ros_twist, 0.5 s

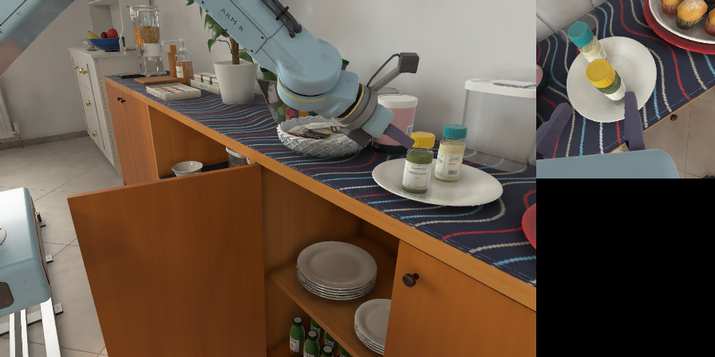R 704 -318 501, 76 -34 -56, -41 -91 0, 72. Base. Camera 215 -663 676, 51 77 -39, 83 -56 -2

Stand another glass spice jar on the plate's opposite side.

twist: {linear: {x: -0.089, y: 0.035, z: 0.080}, angular: {x: 0.00, y: -0.01, z: 0.00}}
gripper: {position: 0.072}
cmd_vel: {linear: {x: 0.000, y: 0.000}, angular: {z: 0.000}}
